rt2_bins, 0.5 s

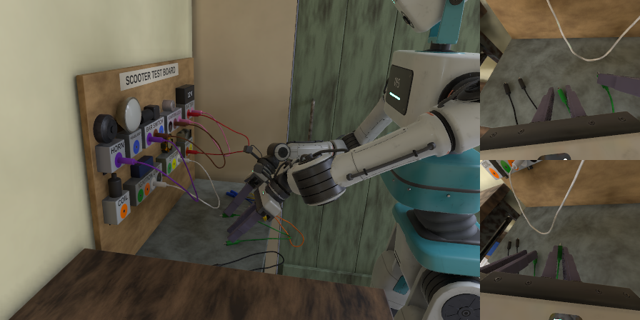R 565 -97 791, 53 53 -66, 27 -84 -46, 12. L 530 10 778, 65 15 -75, 22 -98 0, 30. Base. Camera 372 908 1320, 15 -93 -33, -98 -17 3

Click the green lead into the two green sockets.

0 128 128 128 128 128 128 255 125 124 112 126 130 130 195 128 128 128
